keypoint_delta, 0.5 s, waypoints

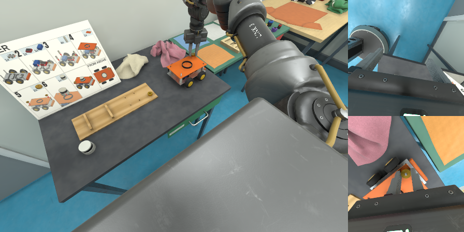R 109 453 711, 0 100 0, 98 0 19, 25. L -558 363 21, 0 100 0, -65 0 76, 110. Base. Head -36 58. Camera 1324, 0 84 54, 100 0 0

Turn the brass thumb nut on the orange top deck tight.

R500501501531500524469501476 L500500501 B500500500
